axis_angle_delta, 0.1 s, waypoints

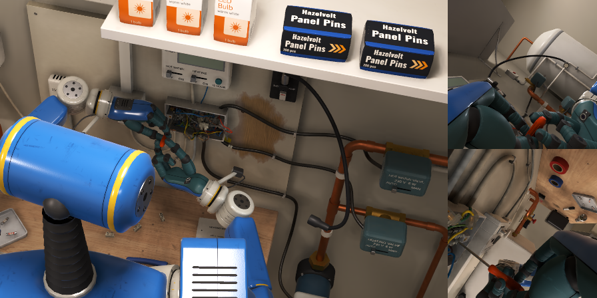R 594 -81 305, 29 46 84, 15 85 -51, 4, tips 15 33 124, 16 61 126, 6 43 73. L 617 -78 313, 5 -66 -75, 13 75 -65, 0, tips 17 -38 124, 16 -56 125, 6 -45 62. Camera -590 -215 1515, 70 0 -71, 6 -100 6

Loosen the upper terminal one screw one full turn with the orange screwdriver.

right position: 0.2 0.2 -0.2; rotation: 0.99 -0.17 0.00 17.4; gripper: 0.5; thumb: 0.0 0.0 0.0; index: 0.0 0.1 -0.1; middle: 0.0 0.0 0.1
left position: 0.4 0.1 -0.3; rotation: -0.99 0.15 0.02 18.0; thumb: 0.3 -3.3 -1.7; index: 0.7 3.3 -1.9; middle: 0.0 0.1 0.1
